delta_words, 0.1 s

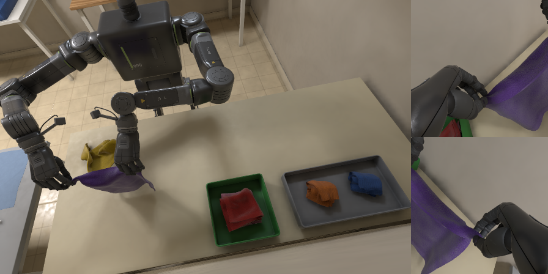R -533 631 214, 8 98 -18, 43 -20 -88, 1, tips 15 43 122, 21 60 126, 4 58 125, -12 52 122, -28 53 109. L -315 630 252, -1 98 -20, 5 20 98, 0, tips 19 -45 122, 24 -60 126, 4 -57 125, -13 -50 122, -28 -52 109. Base. Camera 910, -9 87 49, 99 10 0

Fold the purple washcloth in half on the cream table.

R right 31 up 8 cw 2 close 1t504524488i499479492m501491496r500500500l500500500 L right 32 up 7 ccw 1t500476487i496521491m501509496r500500500l500500500 B500500500
